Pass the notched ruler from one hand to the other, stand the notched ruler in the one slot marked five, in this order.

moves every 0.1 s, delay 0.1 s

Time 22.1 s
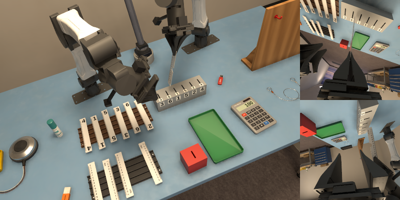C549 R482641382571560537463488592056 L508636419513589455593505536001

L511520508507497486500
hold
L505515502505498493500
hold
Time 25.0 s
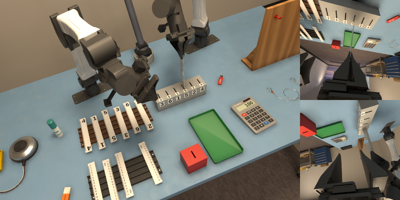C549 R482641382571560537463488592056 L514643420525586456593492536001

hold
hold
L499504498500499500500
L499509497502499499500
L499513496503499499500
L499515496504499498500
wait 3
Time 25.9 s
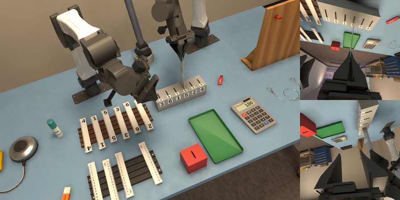C549 R482641382571560537463488592056 L514645419526587458593490536001

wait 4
L500505500498499502500
L501505502495498503500
L501511502
L500511502494498503500
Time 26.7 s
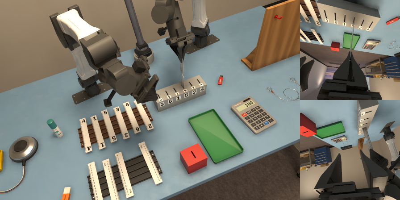C549 R482641382571560537463488592056 L514649420526587458593490537001

L500513500
L499517499
L499517498
L499514498
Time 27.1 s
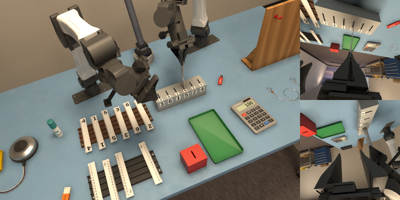C549 R482641382571560537463488592056 L514653420525587457592492537001

hold
L500500498
hold
hold
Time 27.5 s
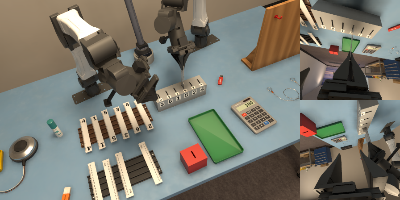C549 R482641382571560537463488592056 L514657420525586457592492538001

L500496499497500502513
hold
L500496500
hold
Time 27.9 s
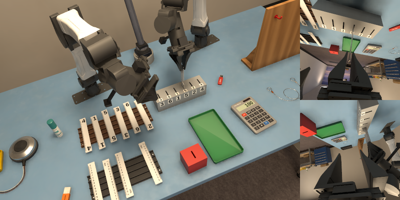C549 R482641382571560537463488592056 L514657420525586456592492538014

L499491503498499501526
L498481508498499500500
L495466516498499499523
L491449525
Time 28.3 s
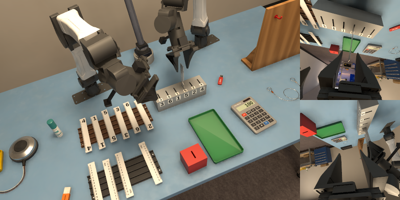C549 R482641382571560537463488592056 L514656421525586456592492538051

L488443529498499499500
L490451530500498498500
L497468527503497497500
L503484522
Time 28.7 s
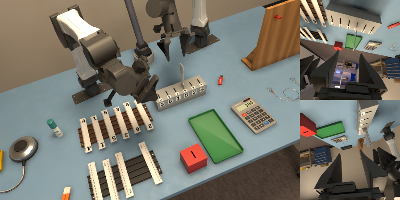C549 R482641382571560537463488592056 L509642425523585452593495536060

hold
hold
hold
hold
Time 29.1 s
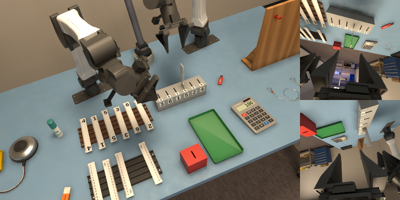C549 R482641382571560537463488592056 L510640429526586456592491538060

hold
hold
hold
hold
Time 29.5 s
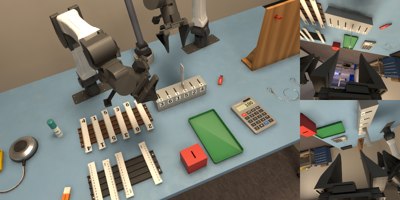C549 R482641382571560537463488592056 L510640430526586457592491538060

hold
hold
hold
hold
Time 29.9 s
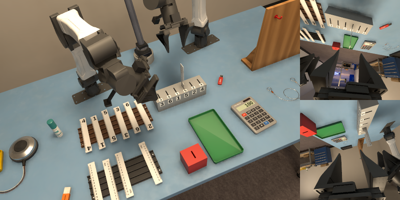C549 R482641382571560537463488592056 L510640430526586457592491538060

done
